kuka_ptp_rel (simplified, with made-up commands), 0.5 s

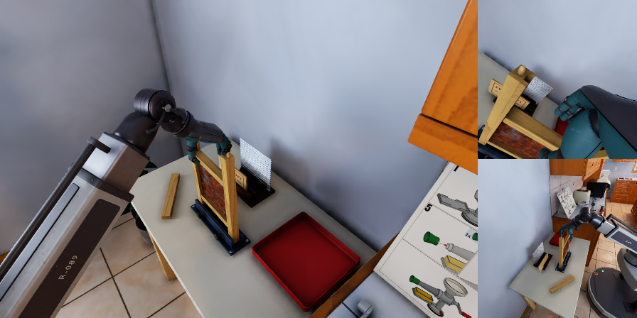R joints -5 119 60 -14 -84 21, 631 22 301, 0 0 -100, 94 -33 0, 57, tips 15 12 122, 20 83 123, 4 84 123, -13 84 119, -28 86 105. Torso joints 444. Base. Camera 229 -440 798, 57 50 -64, 64 -77 -4

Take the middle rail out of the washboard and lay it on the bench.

PTP_REL {A1 0.06, A2 -1.25, A3 -6.6, A4 0.06, A5 1.16, A6 0.15}
GRIP(47.8)
SET_thumb({thumb_x 0.1, thumb_y 4.2, thumb_z -0.1})
SET_index({index_x 0.5, index_y -7.1, index_z 0.0})
SET_middle({middle_x 0.0, middle_y -5.3, middle_z 0.0})
SET_ring({ring_x 0.0, ring_y -5.3, ring_z 0.0})
SET_little({little_x 0.1, little_y -3.5, little_z 0.4})
